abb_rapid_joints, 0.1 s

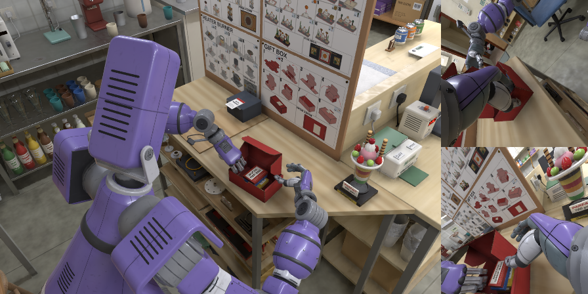R joints 50 26 -16 98 77 -48 36, 572 -56 959, 0 95 -31, 100 0 0, 46, tips 15 16 124, 24 77 126, 6 77 125, -10 40 66. L joints 95 54 -77 105 93 -51 -59, 512 126 892, 35 0 -94, 9 100 3, 0, tips 17 -40 124, 22 -56 125, 5 -54 124, -13 -51 121. Torso joints 414. Base. Camera -83 -570 1800, 46 60 -66, 76 -65 -6
T_ROB_R: MoveAbsJ [49.6,26.0,-16.1,97.9,76.7,-47.6,36.2], vmax, fine, tool0;
T_ROB_R: g_MoveTo 45.6;
T_ROB_R: Set_thumb [15.0,16.3,124.3];
T_ROB_R: Set_index [23.8,77.1,125.6];
T_ROB_R: Set_middle [6.3,76.8,125.2];
T_ROB_R: Set_ring [-10.3,40.4,65.8];
T_ROB_L: MoveAbsJ [94.7,54.2,-77.4,104.8,92.6,-50.7,-59.4], vmax, fine, tool0;
T_ROB_L: g_MoveTo 0.0;
T_ROB_L: Set_thumb [16.8,-40.0,123.5];
T_ROB_L: Set_index [22.3,-55.9,125.2];
T_ROB_L: Set_middle [4.9,-53.5,123.6];
T_ROB_L: Set_ring [-12.5,-50.6,120.8];
Set_torso [413.7];
Set_base [0.0,0.0,0.0];

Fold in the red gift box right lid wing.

T_ROB_R: MoveAbsJ [51.2,27.4,-14.3,93.8,81.7,-49.3,31.6], vmax, fine, tool0;
T_ROB_R: g_MoveTo 45.7;
T_ROB_R: Set_thumb [15.2,16.4,124.6];
T_ROB_R: Set_index [24.0,77.3,125.5];
T_ROB_R: Set_middle [6.7,76.8,124.8];
T_ROB_R: Set_ring [-10.3,40.4,65.9];
T_ROB_L: MoveAbsJ [94.1,53.8,-77.8,104.1,92.6,-50.4,-60.0], vmax, fine, tool0;
T_ROB_L: Set_thumb [20.6,-76.8,101.9];
T_ROB_L: Set_index [19.0,-33.4,114.1];
T_ROB_L: Set_middle [5.0,-44.4,118.7];
T_ROB_L: Set_ring [-11.9,-46.9,119.1];
Set_base [0.1,0.1,0.0];
